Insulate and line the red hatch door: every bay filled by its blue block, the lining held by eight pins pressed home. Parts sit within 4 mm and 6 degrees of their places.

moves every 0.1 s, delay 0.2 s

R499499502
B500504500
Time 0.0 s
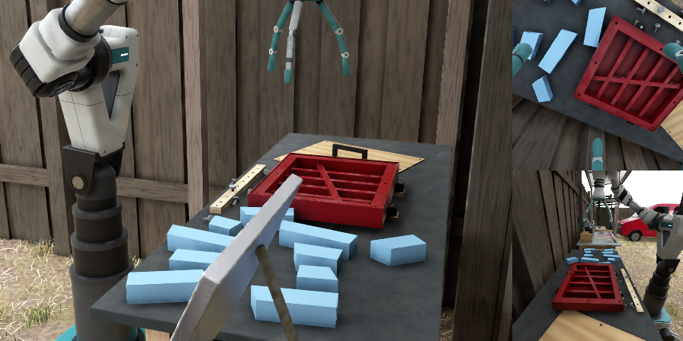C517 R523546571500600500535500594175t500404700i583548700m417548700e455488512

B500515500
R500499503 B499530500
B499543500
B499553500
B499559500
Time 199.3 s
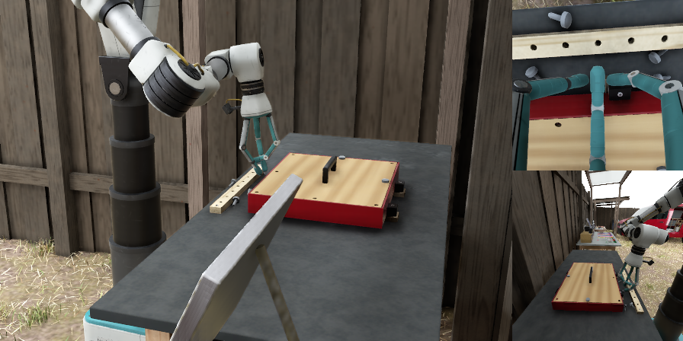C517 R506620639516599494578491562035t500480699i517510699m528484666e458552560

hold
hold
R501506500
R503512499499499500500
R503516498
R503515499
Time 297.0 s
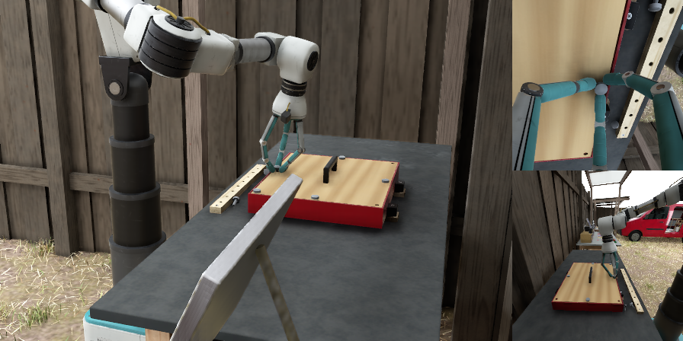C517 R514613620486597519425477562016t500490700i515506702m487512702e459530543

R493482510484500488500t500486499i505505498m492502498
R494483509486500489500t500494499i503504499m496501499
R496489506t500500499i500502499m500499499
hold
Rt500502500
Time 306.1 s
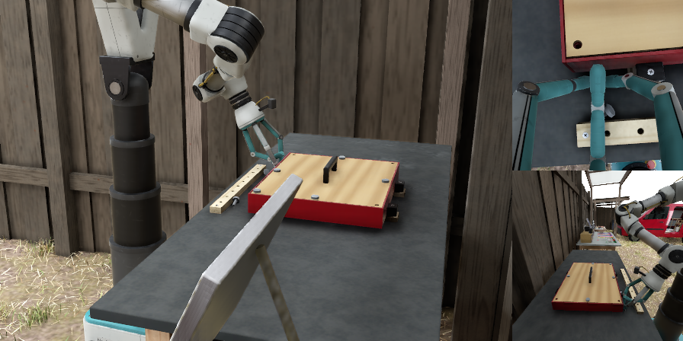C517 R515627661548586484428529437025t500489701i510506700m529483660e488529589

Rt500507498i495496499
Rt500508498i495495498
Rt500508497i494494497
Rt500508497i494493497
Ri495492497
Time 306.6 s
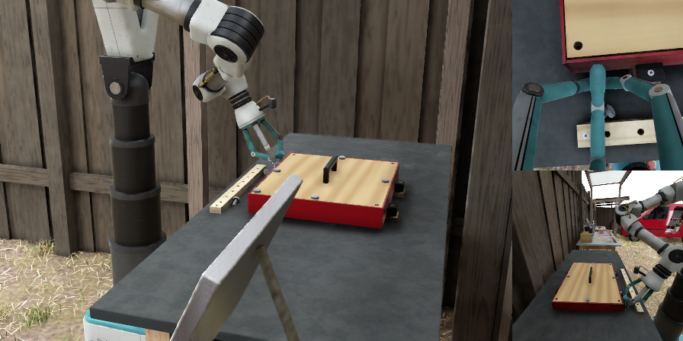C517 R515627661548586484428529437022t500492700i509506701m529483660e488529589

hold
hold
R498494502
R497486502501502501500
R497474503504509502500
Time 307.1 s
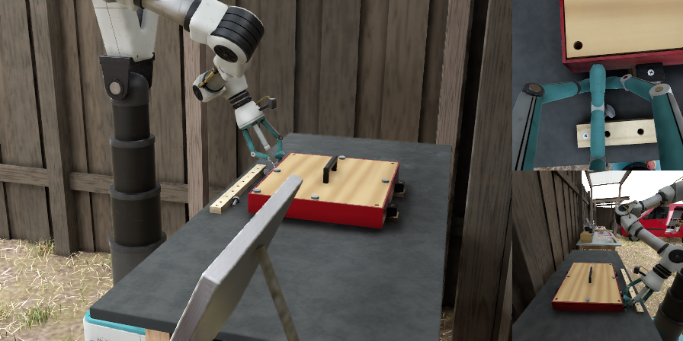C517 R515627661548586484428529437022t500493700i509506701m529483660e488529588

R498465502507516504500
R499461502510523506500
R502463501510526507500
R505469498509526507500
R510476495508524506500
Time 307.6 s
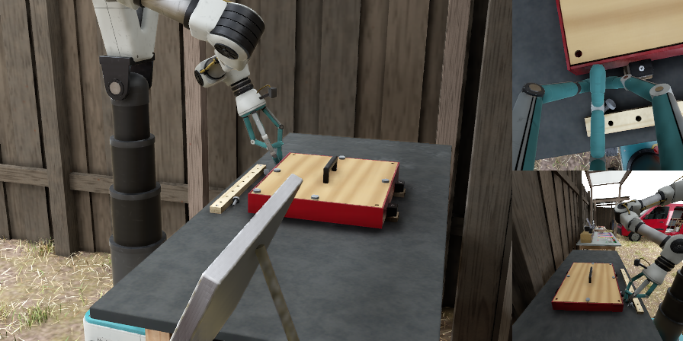C517 R513616661541590484417529453022t500494699i509506701m529483660e488527585

R516483490507525506500
R522487485507528506500
R530492480507533507500
R535495476507538508500
R541499472506543509500
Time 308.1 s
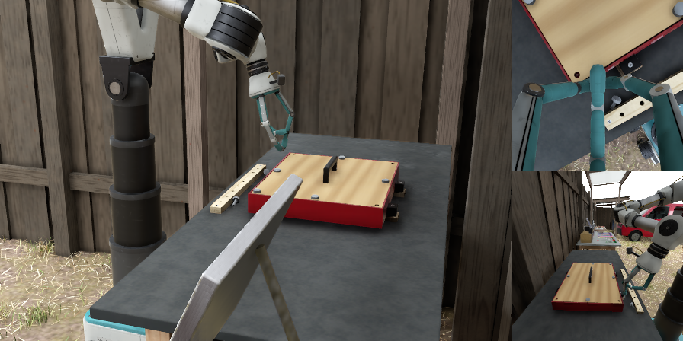C517 R519608656524595482403523495022t500494699i509506701m529483660e487527580

R543501469505544509500
R538502472503534507500
R530503478501521504500
R518504487
R509506494500503500500
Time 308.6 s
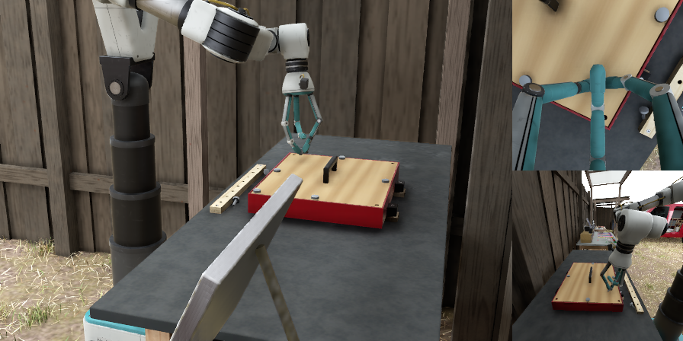C517 R533609646504598481411512543022t500494699i509506701m529483660e486528580

R503506498
R500506500
R499504501
hold
hold
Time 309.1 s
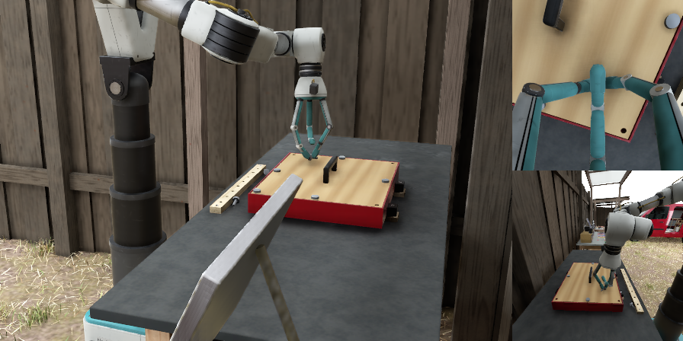C517 R536611643502598481413511547022t500494699i509506701m529483660e485529580

hold
Rt500497499i504502500
Ri503502499
R500499501i503502499
Rt500497499i504503500
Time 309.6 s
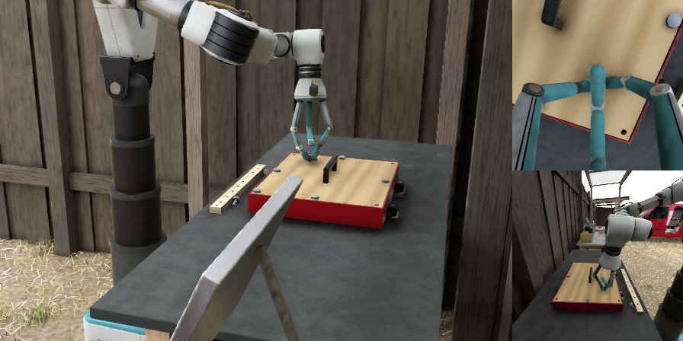C517 R536612643503598481413511547024t500492699i511507701m529483660e485529580

Rt500495500i504502500
Rt500494501i503501500
Rt500493502
Rt500494501
hold
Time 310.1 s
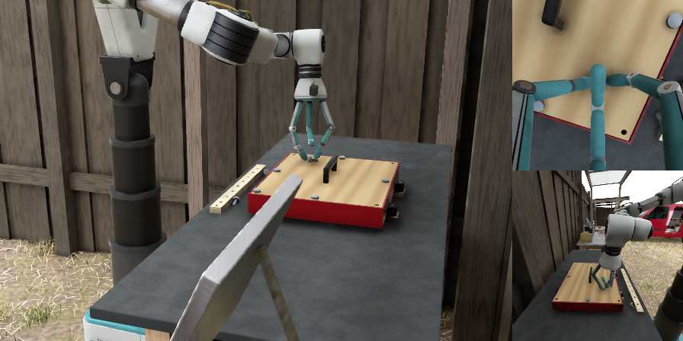C517 R536612643503598481413511547034t500484699i517510700m529483660e485529580

hold
hold
R498493501501492499500
R496488501502482498500
R494485500504466496500
R492486498504453493500
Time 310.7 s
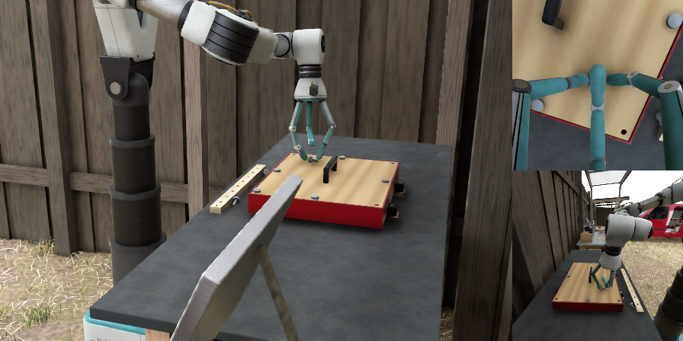C517 R536611643504598482411512544036t500480699i517510700m529483660e485528578

R490488497503444491500
R488490496501440489500
R487492496498439487500
R485495495495439485500
R485497495492440483500
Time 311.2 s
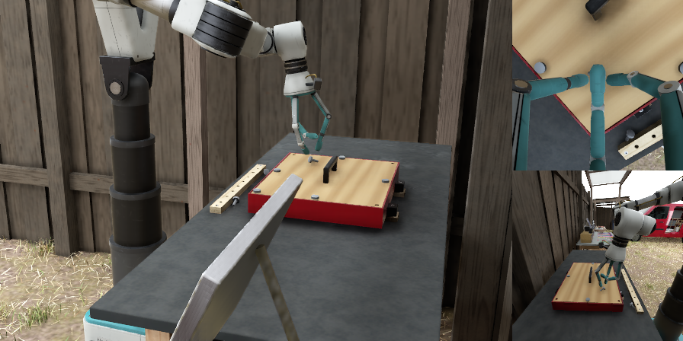C517 R534606642525597496407523471036t500480699i517510700m529483660e480522562

R484500494491442481500
R487504495491453484500
R489508497493466488500
R494507500496481493500
R497504500498491496500
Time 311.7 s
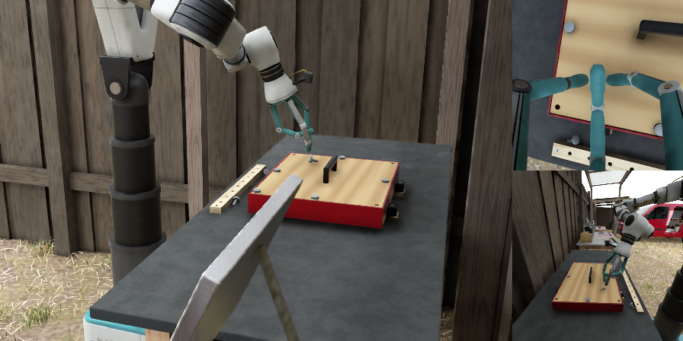C517 R530606641543590511453532418036t500480699i517510700m529483660e472517549

hold
R499500501
hold
hold
Rt500498500i502501500m489506512
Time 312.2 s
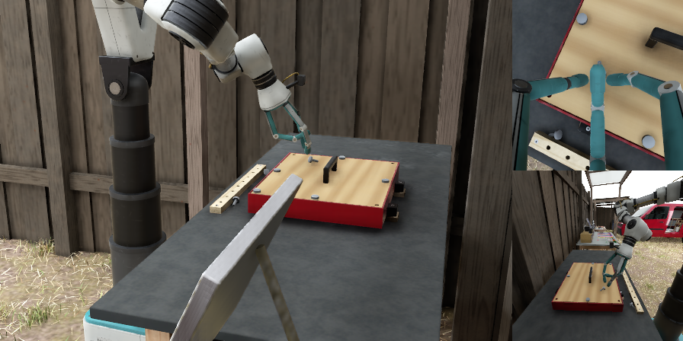C517 R530607641546588514465532412036t500480699i517510700m529483660e471517548

Rm487507513
Rm489506511
Rm493504508
Rm495503507
Rm496503507
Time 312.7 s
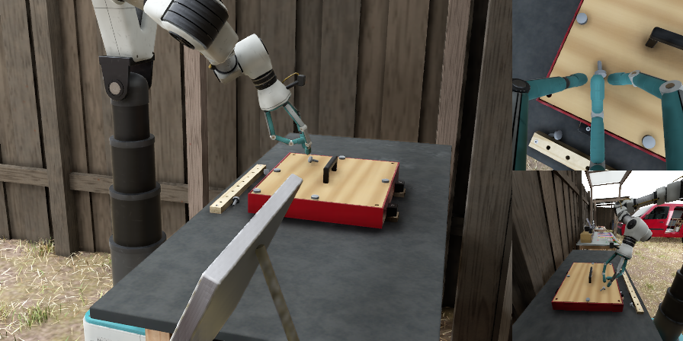C517 R530607641546588514465532412028t500478700i519511700m515491675e471517548

Rm496502506
Rm496502506
Rm496502506
Rm496503506
Rm495503506
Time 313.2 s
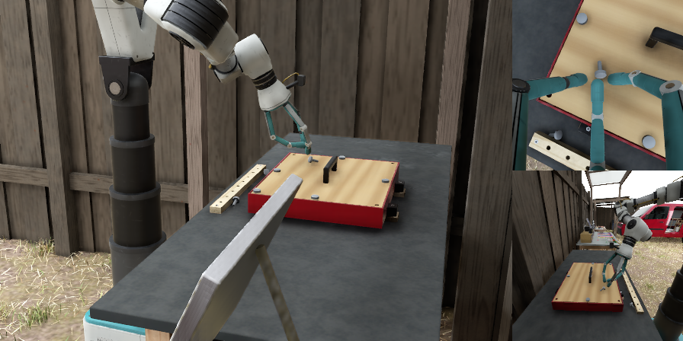C517 R530607641546588514465532412022t500478700i519511700m507496688e471517548

Rm495503506
Rm495503505
Rm494503505
R501502500500497500500m497502503
R504506498500493500500m498501502
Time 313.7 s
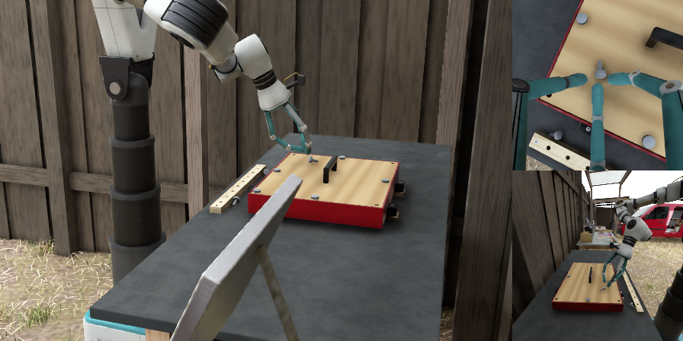C517 R530607641546588514464532412017t500478700i519511700m499500696e471517548

R507510497500491500500
R508512498
R507513500
R506512502
R504509503
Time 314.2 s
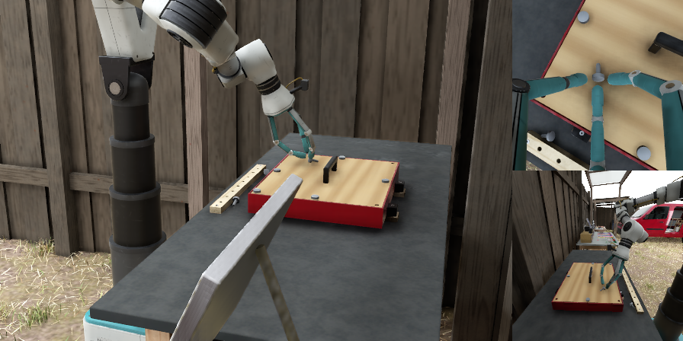C517 R532612640545588518472532410018t500478700i519511700m497501698e470517547

R503505502
R501502502
hold
hold
hold
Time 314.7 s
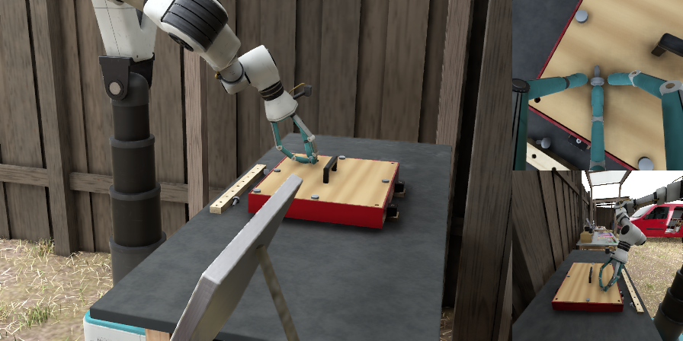C517 R533614640545588518472532410018t500478700i519511700m497501698e470519548

hold
Rt500506500i495497500
hold
Rt500505500
hold
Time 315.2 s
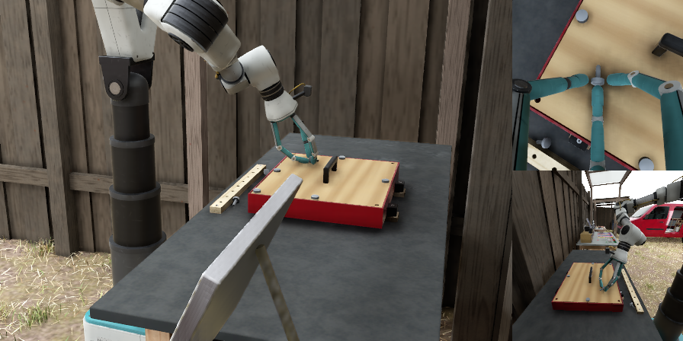C517 R533614640545588518472533410012t500483700i515509700m497501698e470519548

Rt500502500i499499499
Rt500502500i498498499
Rt500503500i497497499
Rt500503499i496496498
hold
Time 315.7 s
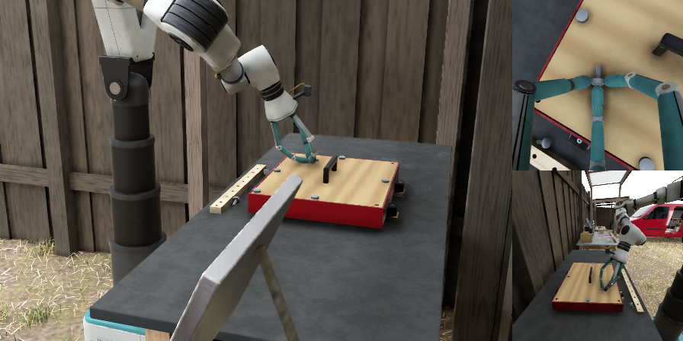C517 R533614640545588518472533410011t500484700i514508700m497502698e470519548

Rt500503498i496495498
hold
Ri497495499
hold
hold
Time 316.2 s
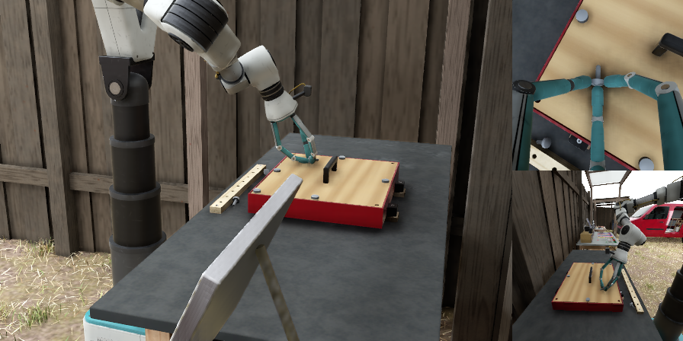C517 R533614640545588518472533410010t500485699i514508699m497502698e470519548

R498494502500500501500
R497488502502502502500
R496483504510510505500
R495483505520520510500
R495485507528529515500
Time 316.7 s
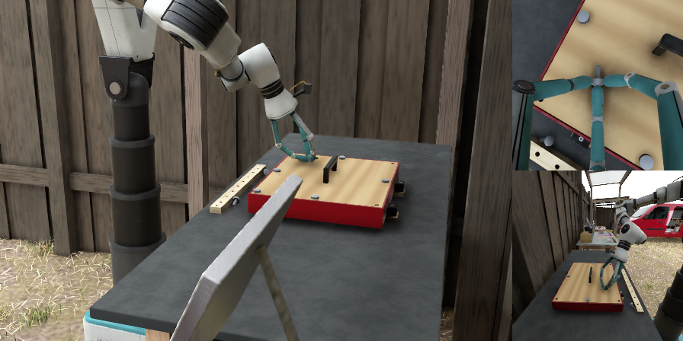C517 R533611641543588519469535412010t500485699i514507699m497502698e470517547

R495487510533534519500
R496489512535536522500
R496491513535537524500
R497493514535536527500
R496495514534535529500
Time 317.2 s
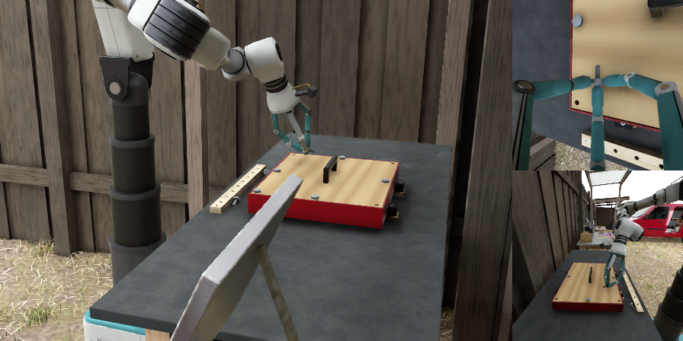C517 R530606646533585542422549461010t500485699i514507699m497502698e461523541

R497497514533535531500
R497498515531534533500
R497499516530532536500e488518500
R496499516529531538500e490517502
R496500517528529539500e493516504
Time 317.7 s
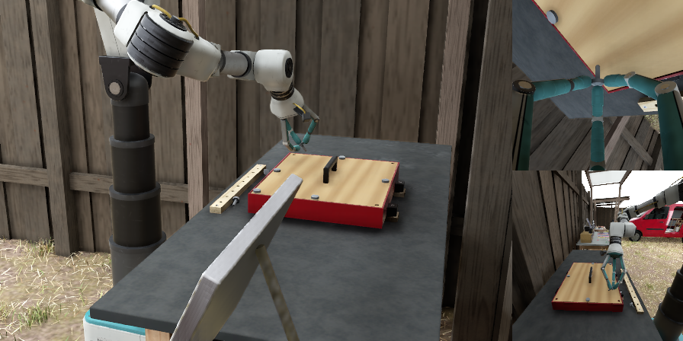C517 R528605653523574563403517515010t500485699i514507699m497502698e454531539

R496501518525526537500
R496504517518518528500
R496506515511511517500
R496506511
hold
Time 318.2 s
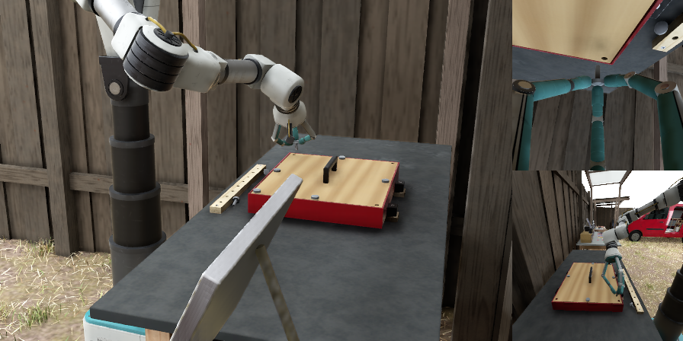C517 R526606660515561578417465543010t500485699i514507699m497502698e452537541

hold
hold
hold
R500502501500502503500
R500504500501504505500
R500506500501504505500
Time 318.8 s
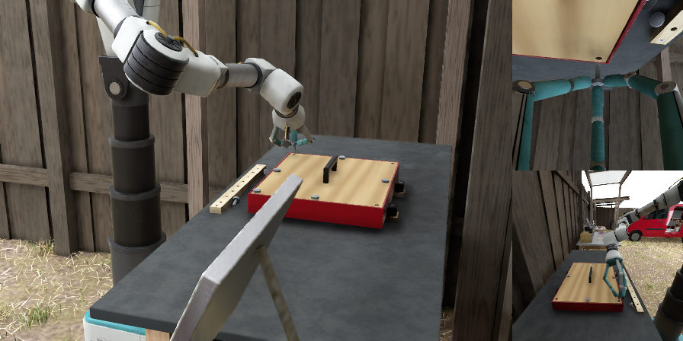C517 R526606661515560579418463544010t500485699i514507699m497502698e452538542

R500506501
R500505501
R500505501
hold
R499502501
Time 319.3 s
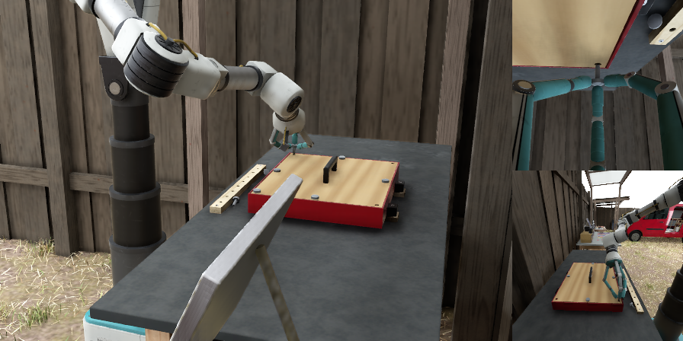C517 R526609661515560579422459546010t500485699i514507699m497502698e452539543

hold
hold
hold
R499500502t500500501i499500500
R499501502
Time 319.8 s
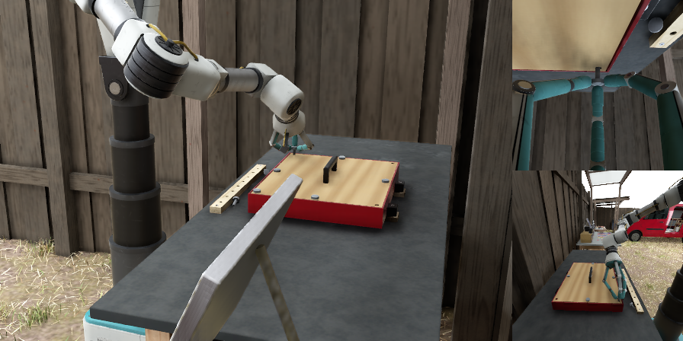C517 R526610661515560579422459546010t500485699i514507699m497502698e452539543

R499502502t500501501i498500500
R499503502
Rt500502500i498498499
Rt500503499i498497499
hold
